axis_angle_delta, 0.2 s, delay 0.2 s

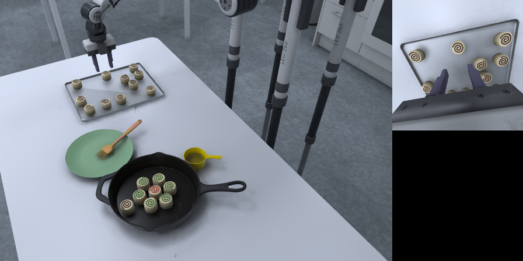R 651 -307 842, 0 0 -100, -100 -2 0, 46. Base. Camera 921 905 1590, -37 -63 -68, -87 50 0

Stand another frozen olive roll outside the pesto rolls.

position: 9.4 -3.1 -0.6; rotation: 0.01 -0.02 -1.00 20.5
